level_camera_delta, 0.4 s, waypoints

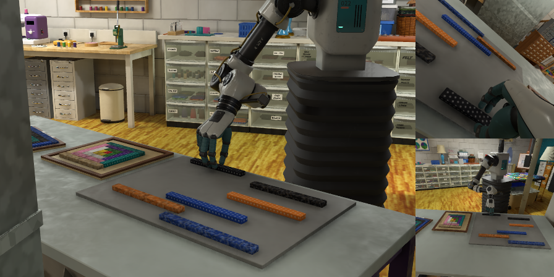R 26 447 1354, -1 100 -2, -64 -2 -77, 26, tips 15 26 124, 24 67 125, 6 67 125, -10 40 66, -21 39 60. Base. Camera 1316, 0 27 96, 100 0 0

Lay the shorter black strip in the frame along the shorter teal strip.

R500502499500500500501t499499500i500500500m500500500r500500499l500500500 B500500500
